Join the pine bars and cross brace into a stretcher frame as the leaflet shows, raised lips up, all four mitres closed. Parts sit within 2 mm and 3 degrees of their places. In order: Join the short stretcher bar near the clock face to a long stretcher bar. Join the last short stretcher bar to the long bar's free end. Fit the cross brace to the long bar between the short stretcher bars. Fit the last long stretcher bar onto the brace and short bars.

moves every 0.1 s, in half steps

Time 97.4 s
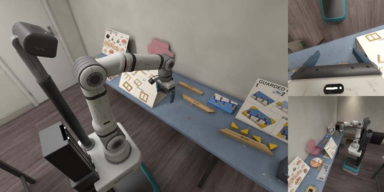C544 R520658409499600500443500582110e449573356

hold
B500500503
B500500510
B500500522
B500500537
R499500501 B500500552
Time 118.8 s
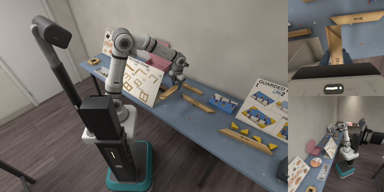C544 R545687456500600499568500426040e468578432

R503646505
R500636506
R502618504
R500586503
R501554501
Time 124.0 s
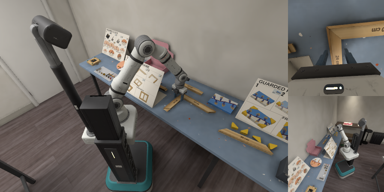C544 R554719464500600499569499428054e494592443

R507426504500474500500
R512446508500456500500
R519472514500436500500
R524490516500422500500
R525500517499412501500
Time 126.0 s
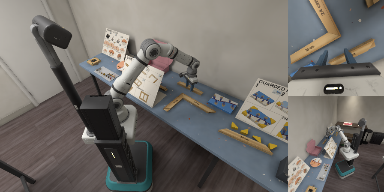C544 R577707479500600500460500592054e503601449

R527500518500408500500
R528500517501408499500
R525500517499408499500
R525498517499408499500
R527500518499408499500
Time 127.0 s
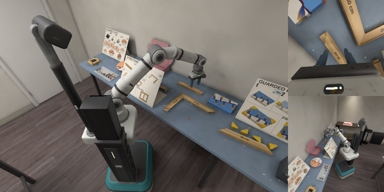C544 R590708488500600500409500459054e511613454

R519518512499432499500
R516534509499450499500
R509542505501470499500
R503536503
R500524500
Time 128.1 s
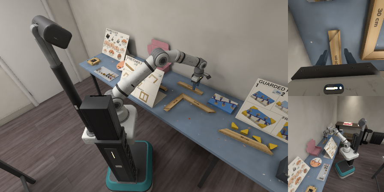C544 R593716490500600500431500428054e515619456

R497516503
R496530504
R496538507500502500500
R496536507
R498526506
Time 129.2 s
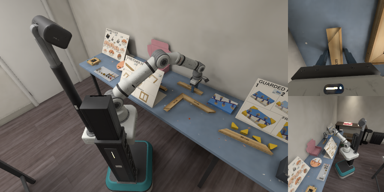C544 R592725491500600500430500428052e517623458

hold
hold
hold
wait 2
R500484500
R500466500
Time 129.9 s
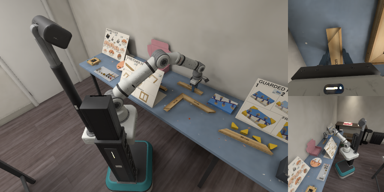C544 R592724491500600500430500428040e517622458

R500436497500504500500
R499420492500512500500
R500426482500528500500
R501448472500546500500
R500474460501564501500
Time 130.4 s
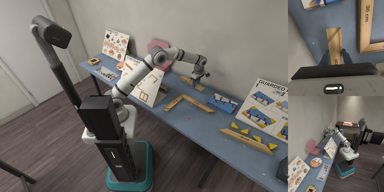C544 R592708488501600500419500442040e513615454

R501490450501580501500
R501498445501588501500
R501500445499590501500
R500500446499590501500
R501500445500590500500
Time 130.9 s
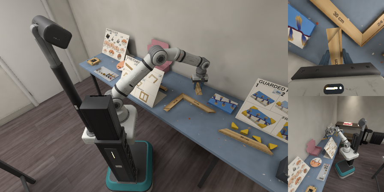C544 R593707475500600500401500511040e512611448

R501500445500592500500
R501500445500592500500
R502498446500590500500
R501498445500590500500
R501498445500590500500
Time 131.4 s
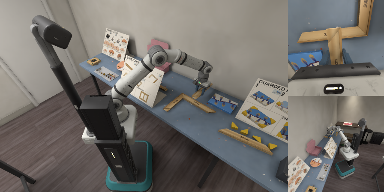C544 R593707462500600500438500579040e512608441

R501500445500592500500
R501500445501592499500
R501500445501592499500
R502498446500590500500
R501498445500590500500
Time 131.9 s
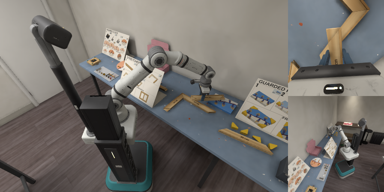C544 R593707448500600500513500599040e511606434

R501500445500590500500
R501500445501592499500
R501500448500592500500
R502498446500592500500
R501498445500590500500
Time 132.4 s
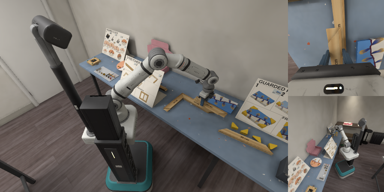C544 R594707434500600500580500561040e511605428

R501500445500590500500
R500500446500590500500
R500500446500592500500
R501498445499592499500
R501500445499590499500
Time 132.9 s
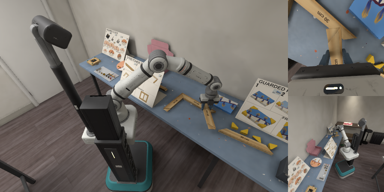C544 R594707421500600500599500486040e512605421

R501502448500586500500
R501508453500580500500
R502526462500564500500
R501544474500544500500
R500550484500524500500
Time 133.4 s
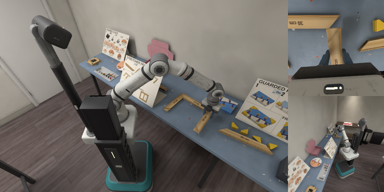C544 R594712410499600500573500432040e514608416

R500540494499510499500
R500522500
hold
R500500500
R500500500501500501500
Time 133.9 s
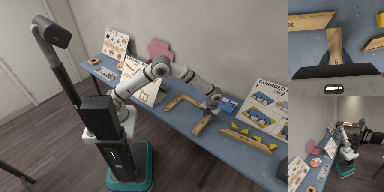C544 R594718409500600500570500429040e515610416

hold
R500498500
hold
hold
hold
R500512500
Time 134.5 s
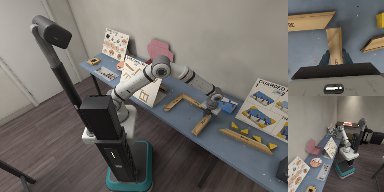C544 R594718409500600500570500428040e515610416

R499524501
R500534503500502500500
R502534504
R506528508
R508518512
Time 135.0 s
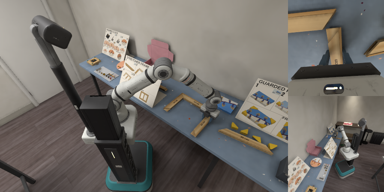C544 R594725410500600500569500428040e518613416

R509510516
R509510516
R508510512
hold
hold
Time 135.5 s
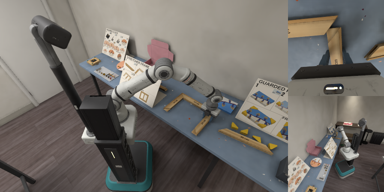C544 R596725412500600500569500428040e519615417

R500510503
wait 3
R505510510
R508510518
R513508525
R514508526
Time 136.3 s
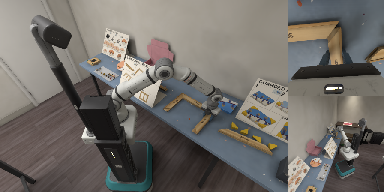C544 R598725416500600500569500428040e520615418

R514506520
R512504513
hold
hold
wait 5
R501504501500500500510
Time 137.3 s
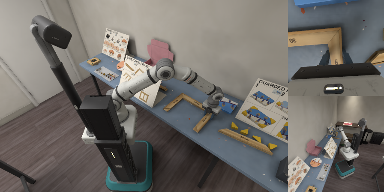C544 R600725418500600500569501428040e521617420

R501504501500500500508
hold
R500502500
hold
hold
hold
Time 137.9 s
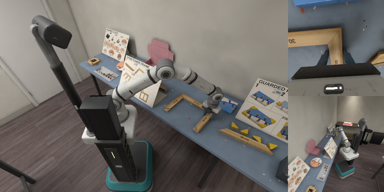C544 R600725418500600500569501428048e521617420

R500484500
R499466501
R498436506500498500500
R491418519500494500500
R480424549500482500500
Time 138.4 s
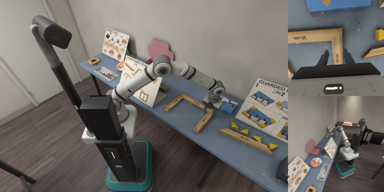C544 R599712420500600500571500430048e517612421

R465448581500470500500
R454474609500460500500
R447490626500456500500
R439498633500452500500
R434500631500452500500
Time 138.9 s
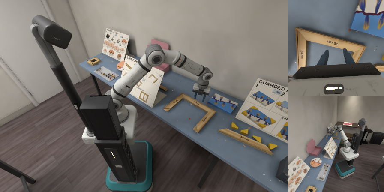C544 R586707449500600500592500460048e508602433

R428500626500450500500
R422500624500450500500
R415500620501450501500
R411500616501450501500
R403498609501450501500
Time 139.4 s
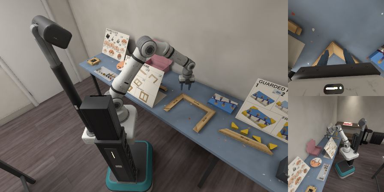C544 R566707479500600500600500502048e497596447

R399500605500450500500
R391500599500450500500
R388500593501450501500
R383500586501450501500
R379498582501450501500
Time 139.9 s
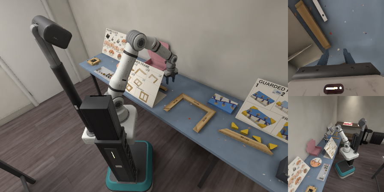C544 R538708502501600500590499544048e483590457

R376500577499452501500
R377502573499454501500
R393518560501460501500
R416534546501468501500
R452542527501482501500
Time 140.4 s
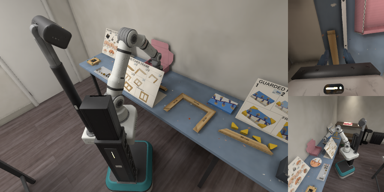C544 R512712517501600500569500572048e471588464

R480540514
R497524503501498501500
hold
hold
hold
hold
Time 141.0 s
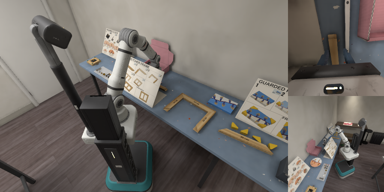C544 R511716518500600500568500573048e472590467

R497504495
R494514489
R494528489
R495540493
R498538496
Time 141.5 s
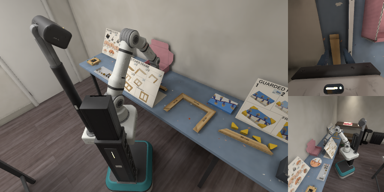C544 R510721516500600500568500573048e473591468

R499528499
R500512500
R500504500
hold
R499500499500500500467
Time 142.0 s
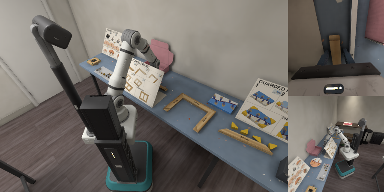C544 R510724516500600500568500573048e474593470

hold
R500500500
hold
hold
hold
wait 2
